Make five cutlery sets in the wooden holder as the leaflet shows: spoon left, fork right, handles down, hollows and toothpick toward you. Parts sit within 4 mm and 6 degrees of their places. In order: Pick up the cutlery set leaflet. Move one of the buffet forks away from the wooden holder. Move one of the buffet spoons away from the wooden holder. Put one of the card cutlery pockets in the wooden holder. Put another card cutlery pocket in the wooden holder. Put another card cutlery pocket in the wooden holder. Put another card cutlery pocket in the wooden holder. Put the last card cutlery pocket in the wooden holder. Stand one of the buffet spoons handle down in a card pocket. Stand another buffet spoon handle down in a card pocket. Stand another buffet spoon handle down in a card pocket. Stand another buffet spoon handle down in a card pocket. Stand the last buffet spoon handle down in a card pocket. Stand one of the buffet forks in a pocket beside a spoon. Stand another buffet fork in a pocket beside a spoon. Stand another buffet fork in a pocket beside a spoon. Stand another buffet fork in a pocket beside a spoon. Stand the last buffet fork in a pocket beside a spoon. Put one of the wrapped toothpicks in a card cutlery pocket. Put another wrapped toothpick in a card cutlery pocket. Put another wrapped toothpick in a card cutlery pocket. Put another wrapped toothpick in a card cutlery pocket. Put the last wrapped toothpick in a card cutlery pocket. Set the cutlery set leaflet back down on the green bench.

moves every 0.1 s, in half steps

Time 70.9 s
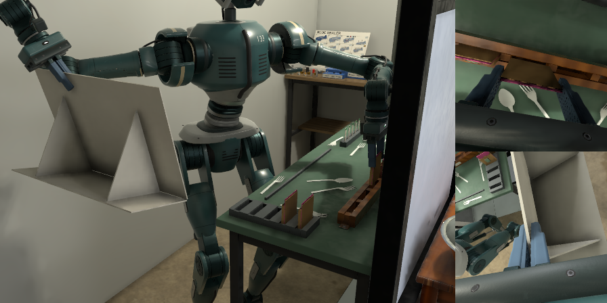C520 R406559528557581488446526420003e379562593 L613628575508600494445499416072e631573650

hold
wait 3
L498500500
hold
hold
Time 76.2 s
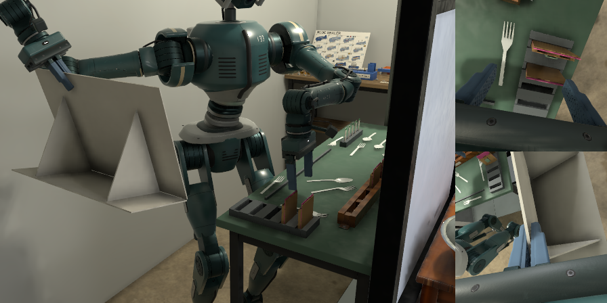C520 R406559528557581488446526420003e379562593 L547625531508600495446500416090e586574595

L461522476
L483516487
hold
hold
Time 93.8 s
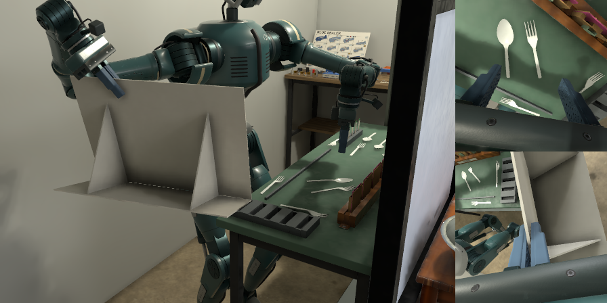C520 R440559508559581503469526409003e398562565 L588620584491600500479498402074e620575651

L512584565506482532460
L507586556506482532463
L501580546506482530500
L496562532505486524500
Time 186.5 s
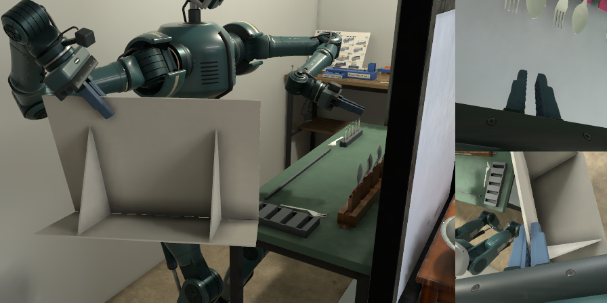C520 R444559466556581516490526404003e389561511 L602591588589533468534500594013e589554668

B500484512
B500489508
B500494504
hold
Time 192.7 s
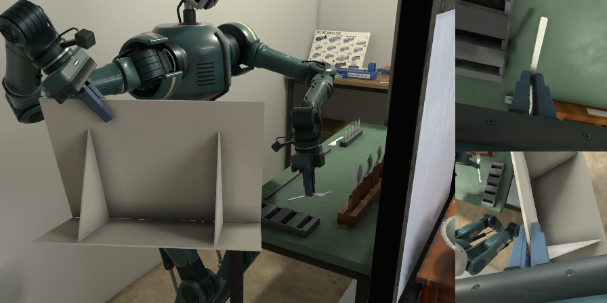C520 R445559461556581518493526404003e389561505 L559638543515598491555500584006e575571618

L524460495480502469500
L524460493480500469500
L526460494480500469500
L526460494482500469500
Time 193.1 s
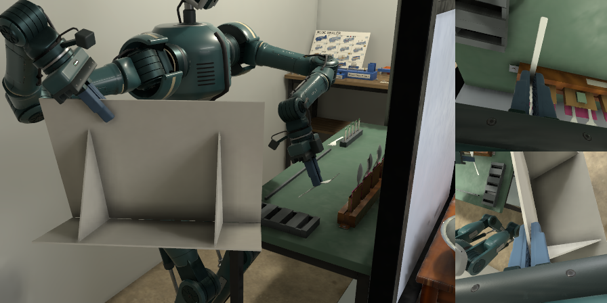C520 R445559461556581518493526404003e389561505 L564629542537590476555500583006e577566621

L529460492482500469500
L529462492480500469500e504480502
L529462492480500469500e504480502
L529466492480500469500
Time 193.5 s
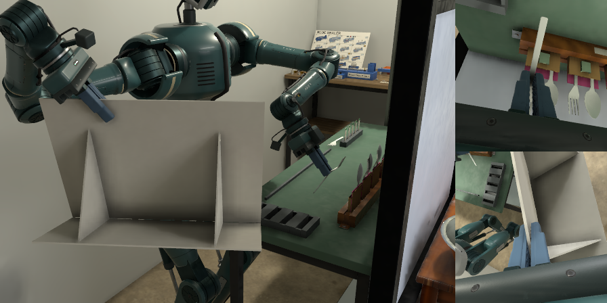C520 R445559461556581518493526404003e389561505 L570621540556574463555499583006e578562621

L529468490480500469500
L529472490480500469500
L527474490480502469500
L525480489480502469500
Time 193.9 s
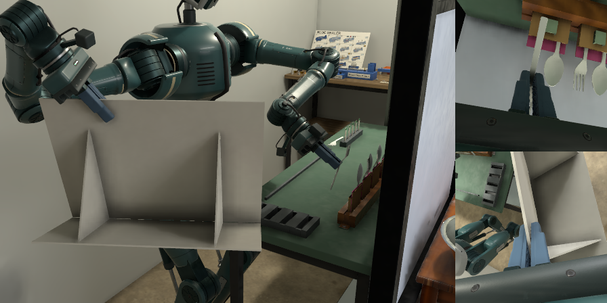C520 R445559461556581518493526404003e389561505 L576614538571553453555499583006e578561621

L523486489482500471500
L521492489485500477500
L517494491489500483500
L510496497495500490500
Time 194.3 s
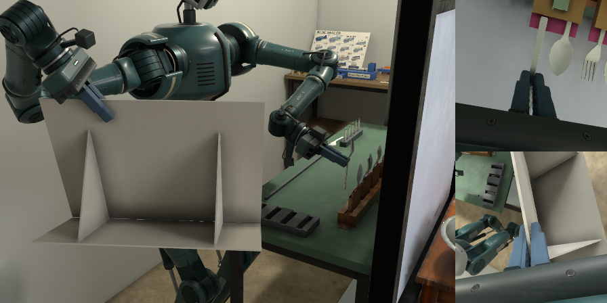C520 R445559461556581518493526404003e389561505 L581612536579534448555499583006e577563619

hold
L500500500
hold
hold
L506504496
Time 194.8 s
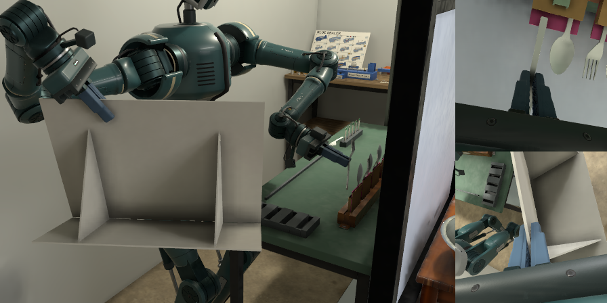C520 R445559461556581518493526404003e389561505 L581612536579532448555498583006e577563619

L515506491500500502500
L519508489
L517508491
L510514495
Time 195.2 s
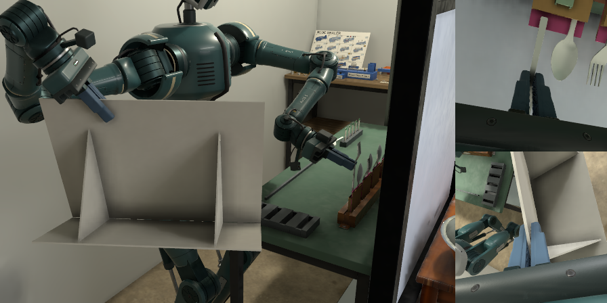C520 R445559461556581518493526404003e389561505 L585614533579533448555499583006e577564619

L502522498500502500500
L500536500
L500546500
L498552500e489526489
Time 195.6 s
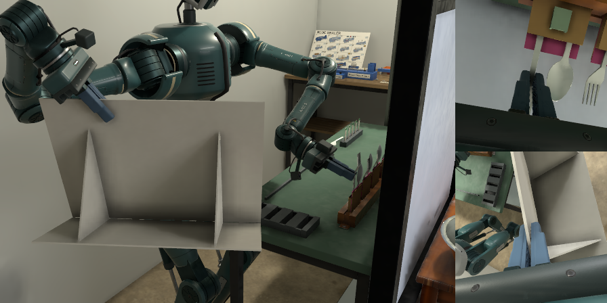C520 R445559461556581518493526404003e389561505 L585622533579533448556499583006e576568619

L496554502
L498546502
L500536502
L498520500
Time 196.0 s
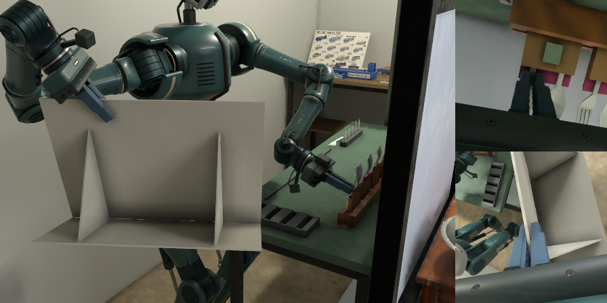C520 R445559461556581518493526404003e389561505 L585631533579533448556499583006e573574617

L498506500
hold
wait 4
L502498502
hold
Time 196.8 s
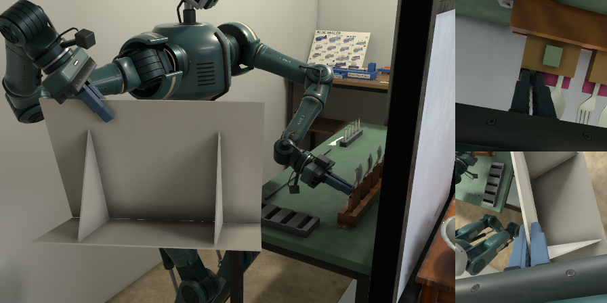C520 R445559461556581518493526404003e389561505 L585632533579533448556499583006e573574617

L500500500
hold
hold
L500500500500500500510
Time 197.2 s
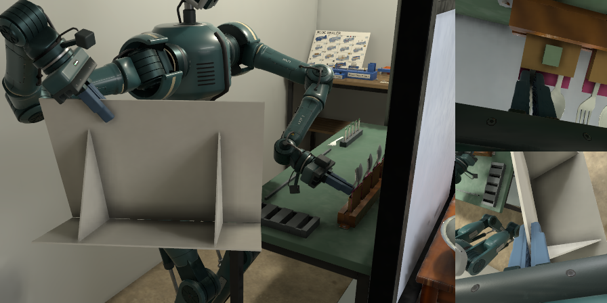C520 R445559461556581518493526404003e389561505 L585632533579533448556499583006e573574617

L500500500500500500508
hold
hold
L492496508
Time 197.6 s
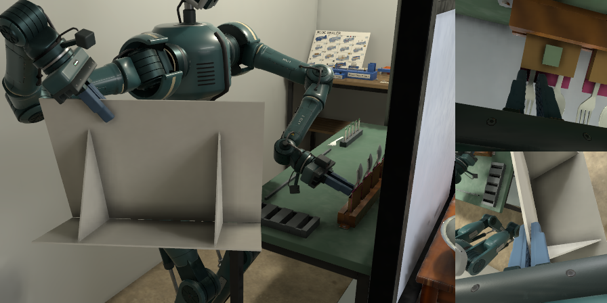C520 R445559461556581518493526404003e389561505 L585631534579533448556499583014e573574617

L475488519
L472486540500498502500
L482488569500496502500
L497494592498490506500
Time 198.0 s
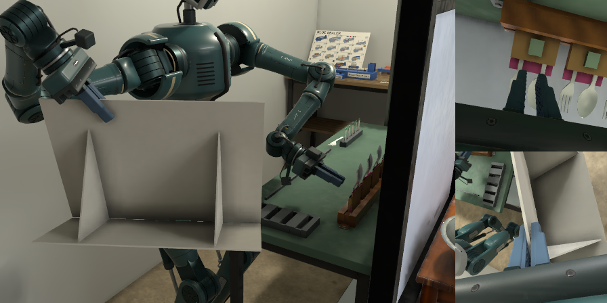C520 R445559461556581518493526404003e389561505 L580629545579534449554500584014e576573622

L506498601497478514500e525496558
L512500605497470518518e521498557
L514500607495468520500e518502565
L518504611495468520500e518502577
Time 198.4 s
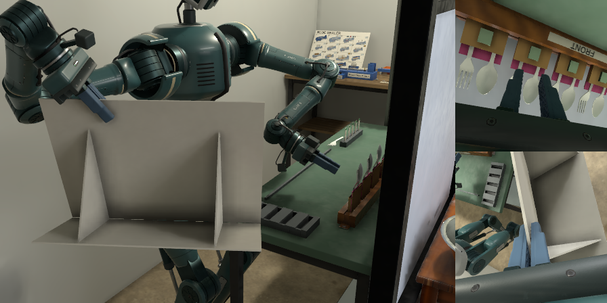C520 R445559461556581518493526404003e389561505 L582629567583543464536509593027e581573635

L519504615497468518500e513500581
L519504615497468518500e511496589
L519506615497470518500e507492595
L521506615497472516500e502486600
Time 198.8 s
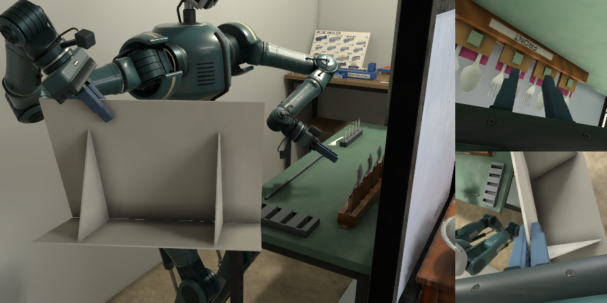C520 R445559461556581518493526404003e389561505 L586630592582554481513515598032e583572654

L522506613497474516500e494482602
L522504613497474516500e486478607
L522506613497474516500e476476607
L522508611497474516500e468472608
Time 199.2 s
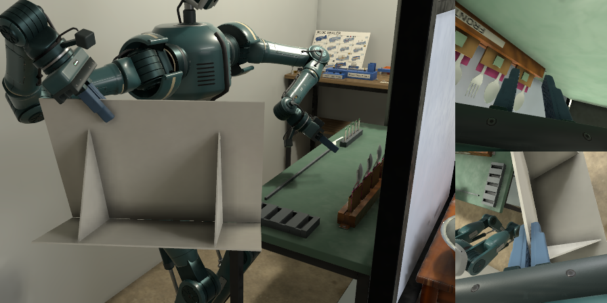C520 R445559461556581518493526404003e389561505 L591631617577563495492517598032e581567678

L522508611497474516500
L522506611497474516500
L524506610497474516500
L524508612497474516500
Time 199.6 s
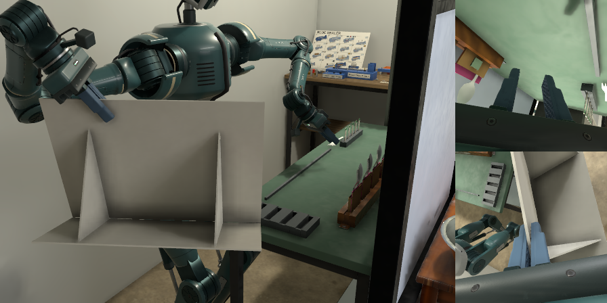C520 R445559461556581518493526404003e389561505 L596633641569572507471518594032e569561701

L524510612497474516500
L524510610497472516500
L524510610497472518500
L524512608497470518500
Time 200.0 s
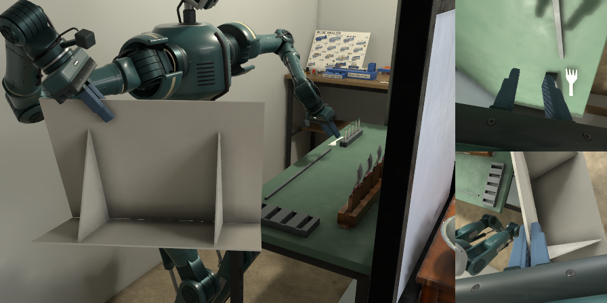C520 R445559461556581518493526404003e389561505 L601635665556581518450515585032e553556717

L524514604497468520500
L521514595497468520500
L519514587495468520500e473498512
L516514573497470520500e488502503
